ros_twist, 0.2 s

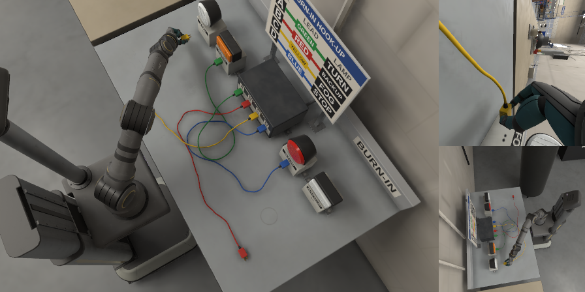R 527 455 54, 72 0 -70, -1 100 0, 9, tips 13 25 105, 13 53 105, 5 38 52. Base. Camera 241 -357 1255, 15 28 -95, 87 -49 0

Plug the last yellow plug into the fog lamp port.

twist: {linear: {x: 0.110, y: -0.013, z: -0.009}, angular: {x: 0.01, y: 0.04, z: 0.12}}
gripper: {position: 0.000}
thumb: {thumb_x: 0.000, thumb_y: 0.000, thumb_z: 0.000}
index: {index_x: 0.000, index_y: 0.000, index_z: 0.000}
middle: {middle_x: 0.000, middle_y: 0.000, middle_z: 0.000}
cmd_vel: {linear: {x: 0.000, y: 0.000}, angular: {z: 0.00}}
